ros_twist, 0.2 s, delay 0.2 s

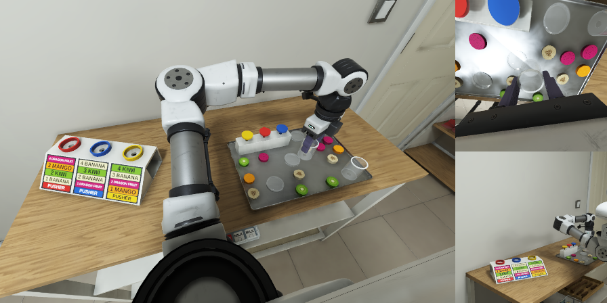R 556 -382 87, 1 -1 -100, 36 -93 1, 46. Base. Head -15 49. Camera 245 -21 505, 63 -17 -75, -26 -97 0

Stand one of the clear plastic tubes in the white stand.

twist: {linear: {x: 0.065, y: 0.225, z: 0.050}, angular: {x: 0.00, y: 0.00, z: 0.00}}
gripper: {position: 0.043}
cmd_vel: {linear: {x: 0.000, y: 0.000}, angular: {z: 0.00}}
head: {pan: 0.00, tilt: 0.00}
